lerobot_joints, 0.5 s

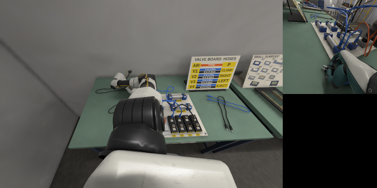R joints -16 62 69 60 -107 -155, 85 -672 13, -23 -33 -91, -80 59 -1, 2, tips 18 34 106, 19 57 109, 6 45 63, -10 42 56, -22 42 51. Torso joints 440. Base. Head -85 49. Camera -3 -85 680, 6 -65 -76, -100 -9 0
{"j1.pos": -15.6, "j2.pos": 62.1, "j3.pos": 68.7, "j4.pos": 60.0, "j5.pos": -107.2, "j6.pos": -155.3, "grip.pos": 2, "thumb_x.pos": 18.3, "thumb_y.pos": 33.8, "thumb_z.pos": 106.4, "index_x.pos": 19.4, "index_y.pos": 56.5, "index_z.pos": 108.6, "middle_x.pos": 6.5, "middle_y.pos": 44.8, "middle_z.pos": 62.8, "ring_x.pos": -9.9, "ring_y.pos": 41.9, "ring_z.pos": 56.5, "little_x.pos": -21.7, "little_y.pos": 41.7, "little_z.pos": 51.3, "t1.pos": 440.3, "forward.pos": 0.0, "left.pos": 0.0, "turn_left.pos": 0.0, "pan.pos": -84.9, "tilt.pos": 48.9}

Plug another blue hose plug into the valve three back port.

{"j1.pos": -24.7, "j2.pos": 70.0, "j3.pos": 83.8, "j4.pos": 73.4, "j5.pos": -104.0, "j6.pos": -142.6, "grip.pos": 0, "thumb_x.pos": 18.1, "thumb_y.pos": 37.7, "thumb_z.pos": 104.5, "index_x.pos": 19.4, "index_y.pos": 50.5, "index_z.pos": 105.6, "middle_x.pos": 6.5, "middle_y.pos": 44.7, "middle_z.pos": 64.9, "ring_x.pos": -10.3, "ring_y.pos": 42.4, "ring_z.pos": 57.0, "little_x.pos": -21.7, "little_y.pos": 41.7, "little_z.pos": 52.2, "t1.pos": 440.4, "forward.pos": 0.0, "left.pos": -0.1, "turn_left.pos": 0.0, "pan.pos": -84.9, "tilt.pos": 48.9}
